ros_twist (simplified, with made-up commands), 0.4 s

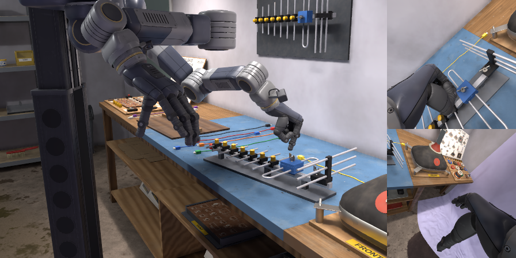R 291 -461 263, 0 0 -100, 94 -34 0, 96, tips 15 -12 123, 21 106 124, 4 106 125, -13 107 122, -28 104 102. L 582 -72 119, 0 0 -100, -89 -45 0, 0, tips 25 -44 80, 17 -50 125, 6 -44 75, -10 -40 66, -23 -39 59. Base. Camera 412 -1166 452, -9 96 -24, 100 9 -4

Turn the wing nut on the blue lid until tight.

right_twist: {linear: {x: 0.000, y: 0.000, z: 0.000}, angular: {x: 0.00, y: 0.00, z: 0.00}}
right_gripper: {position: 0.096}
right_thumb: {thumb_x: 0.000, thumb_y: 0.000, thumb_z: 0.000}
right_index: {index_x: 0.000, index_y: 0.000, index_z: 0.000}
right_middle: {middle_x: 0.000, middle_y: 0.000, middle_z: 0.000}
right_ring: {ring_x: 0.000, ring_y: 0.000, ring_z: 0.000}
right_little: {little_x: 0.000, little_y: 0.000, little_z: 0.000}
left_twist: {linear: {x: 0.044, y: -0.027, z: -0.019}, angular: {x: 0.00, y: 0.00, z: 0.00}}
left_gripper: {position: 0.000}
left_thumb: {thumb_x: -0.004, thumb_y: 0.001, thumb_z: 0.002}
left_index: {index_x: 0.003, index_y: 0.001, index_z: 0.000}
left_middle: {middle_x: 0.000, middle_y: 0.000, middle_z: 0.000}
left_ring: {ring_x: 0.000, ring_y: 0.000, ring_z: 0.000}
left_little: {little_x: 0.000, little_y: 0.000, little_z: 0.000}
cmd_vel: {linear: {x: 0.000, y: 0.000}, angular: {z: 0.000}}
